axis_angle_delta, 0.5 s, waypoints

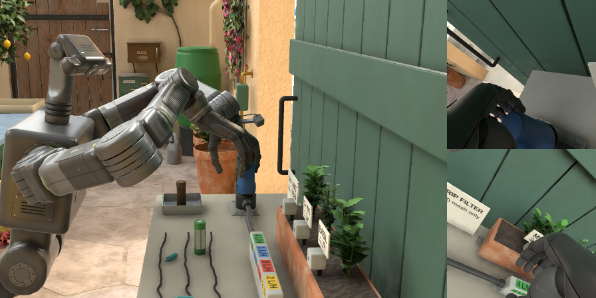R 484 -175 205, 8 -1 -100, 98 -17 8, 39, tips 15 20 125, 21 74 126, 4 74 125, -12 75 122, -27 77 109. L 558 111 117, 0 0 -100, -62 -78 0, 56, tips 16 -12 125, 21 -82 126, 4 -82 126, -13 -82 121, -28 -85 109. Base. Camera 369 -1432 548, 8 97 -23, 100 -8 0

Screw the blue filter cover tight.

right position: 0.0 -0.1 0.0; rotation: 0.94 -0.32 0.11 0.2; gripper: 4.0; index: 0.0 0.0 0.0; middle: 0.0 0.0 0.0; ring: 0.0 0.0 0.0; little: 0.0 0.0 0.0
left position: 0.0 0.2 0.1; rotation: 0.00 0.00 1.00 59.1; gripper: 4.6; thumb: -0.1 -0.5 0.0; index: 0.0 0.5 0.0; middle: 0.0 0.7 0.0; ring: 0.0 0.5 0.0; little: 0.0 0.6 0.0
base: 0.0 0.0 0.0
